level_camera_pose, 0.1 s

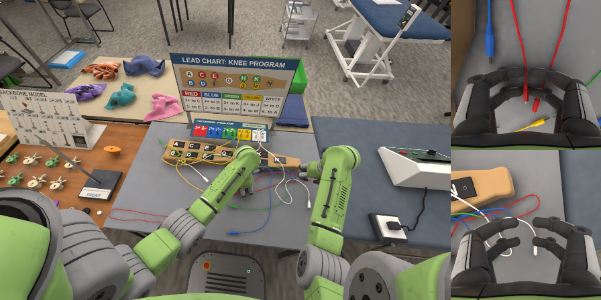R 362 696 348, 8 97 25, 96 0 -29, 19, tips 18 -18 131, 18 18 131, -18 18 130, -18 -18 131. L 75 783 339, 0 100 1, 32 1 -95, 5, tips 18 11 130, 18 -10 130, -18 -11 130, -18 13 130. Base. Camera 1540, 0 82 58, 100 0 0
R591674337508597525596500471019t500500500i500500500m500500500r500500500 L519696335500600501532501405005t500500500i500500500m500500500r500500500 B500500500

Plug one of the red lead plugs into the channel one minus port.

Rr500500499 L519696335500600501532501405000t500497500i500505500m500499500r500500501
